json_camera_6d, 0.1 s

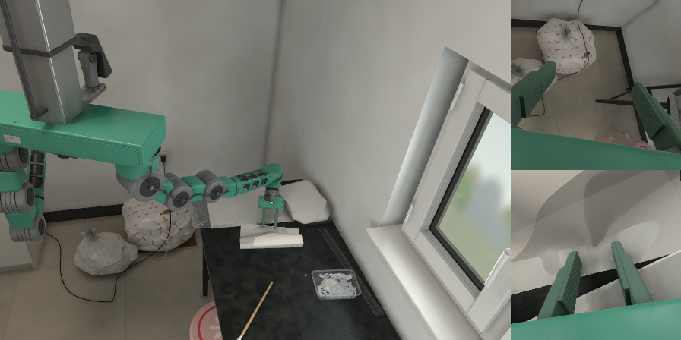R 60 256 1775, -8 98 -17, -100 -9 -1, 40. L -796 -73 1882, 40 22 89, 92 -12 -38, 104. Base. Camera 1264, 8 -80 -59
{"right": {"position": [0.060, 0.256, 1.775], "rotation": [0.021, -0.171, -0.985, -0.996, -0.085, -0.007], "gripper": 0.040}, "left": {"position": [-0.796, -0.073, 1.882], "rotation": [-0.021, -0.969, 0.247, 0.917, -0.117, -0.381], "gripper": 0.104}, "base": [0.000, 0.000, 0.000]}

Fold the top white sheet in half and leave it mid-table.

{"right": {"position": [0.059, 0.257, 1.775], "rotation": [0.024, -0.170, -0.985, -0.996, -0.090, -0.008], "gripper": 0.052}, "left": {"position": [-0.797, -0.073, 1.882], "rotation": [-0.021, -0.969, 0.247, 0.917, -0.117, -0.380], "gripper": 0.104}, "base": [0.000, 0.000, 0.000]}
